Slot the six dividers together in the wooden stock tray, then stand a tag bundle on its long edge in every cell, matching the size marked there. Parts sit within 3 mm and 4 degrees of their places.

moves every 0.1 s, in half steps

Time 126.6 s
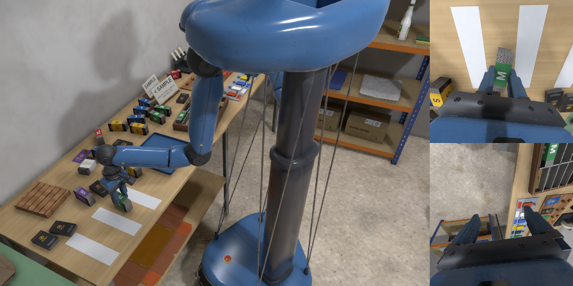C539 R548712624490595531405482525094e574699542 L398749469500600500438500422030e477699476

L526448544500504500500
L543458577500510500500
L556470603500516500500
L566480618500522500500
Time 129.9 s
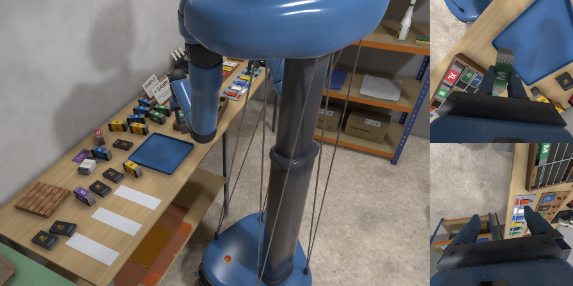C539 R548703624490595531405482525094e574691542 L454731568500600500402500478030e482689495

B502501496
B507503485
B515504471
B522505457
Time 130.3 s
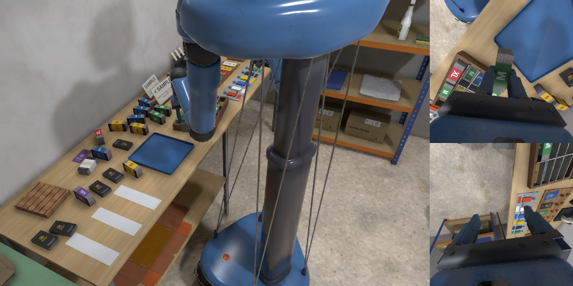C539 R552703625491595531406482529094e574691542 L456731574499600501402500483030e479689500

B527506446
B531507438
B534507432
B535507429
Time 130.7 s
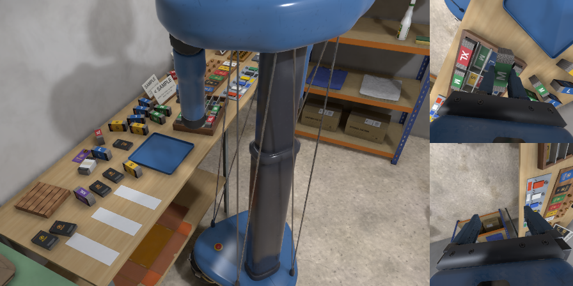C539 R565703631497595532413482546094e572691545 L461731599500600500400500501030e471689521

B535506429
B533506432
B529506439
B525505449
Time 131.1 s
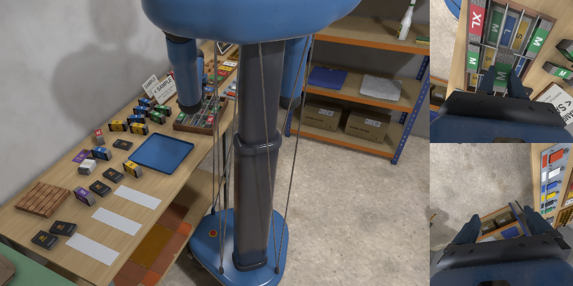C539 R583703634504595532424482563094e571691548 L474731624500600500402500522030e468689545

B519504461
B512503474
B505502488
hold
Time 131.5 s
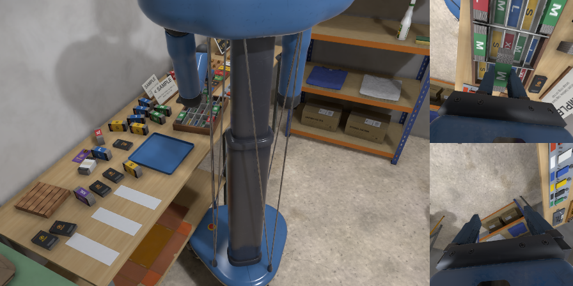C539 R590703634507595531430482569094e571691550 L481731634500600500405500530030e468689556

hold
hold
hold
hold
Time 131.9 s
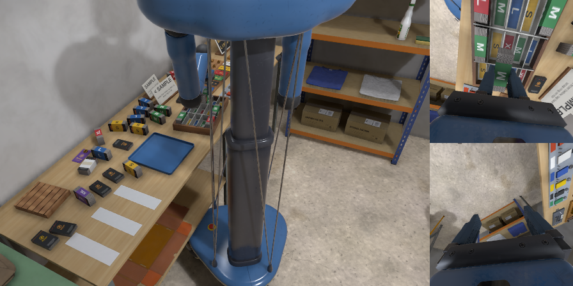C539 R590703633507595532430482569094e571691549 L481731632500600500405500530030e468689555

hold
hold
hold
L502500518
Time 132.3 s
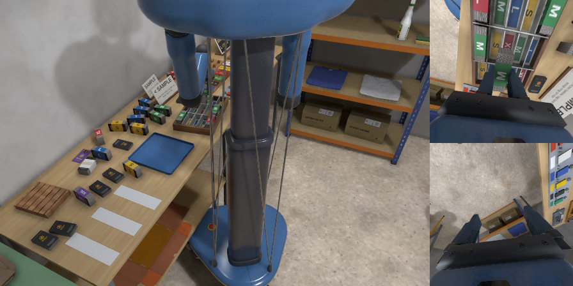C539 R590703634507595531430482569094e571691549 L481731633500600500405500530030e468689556

L504506540
L505510560500498500500
L505512571
L503512559
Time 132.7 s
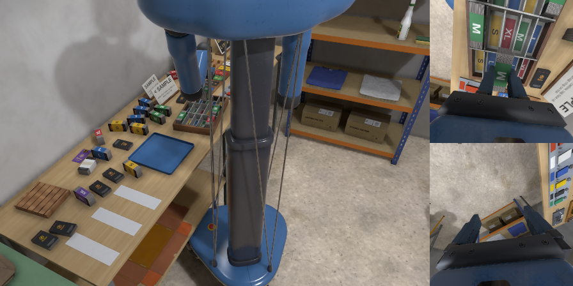C539 R590703634507595531430482569094e571691549 L482733645500600500404500529030e469685567

L503514537
L502514516
L501512503
hold
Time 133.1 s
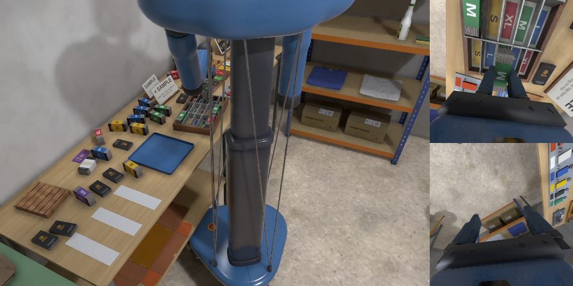C539 R590703634507595531430482569094e571691549 L482737650500600500404500529030e470684571

hold
hold
hold
hold
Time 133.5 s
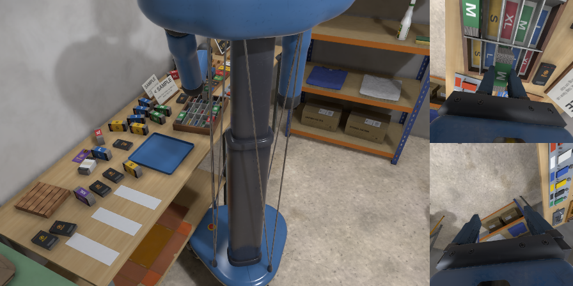C539 R590703634507595531430482569094e571691549 L482737650500600500404500529030e470684571

hold
L501498498
hold
hold
hold
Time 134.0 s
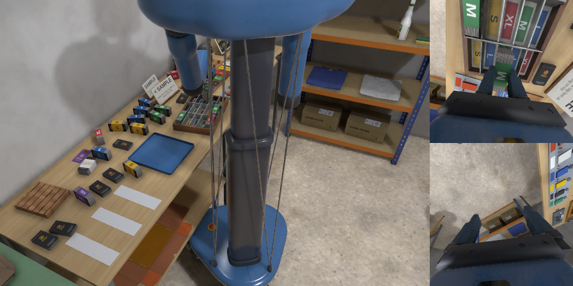C539 R590703634507595531430482569094e571691549 L482737650500600500404500529030e470684571

L500508500
L500520500
L500532500
L499540502
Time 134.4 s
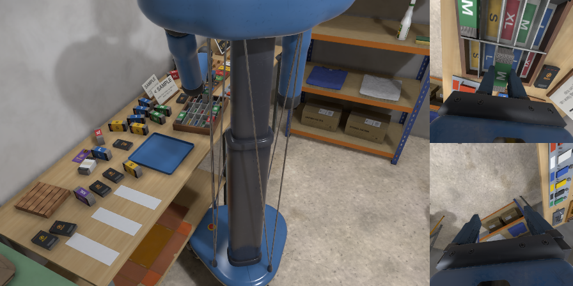C539 R590703634507595531430482569094e571691549 L482743650500600500404500529030e470684571

L499542502
L500538500
L500528500
L500516500
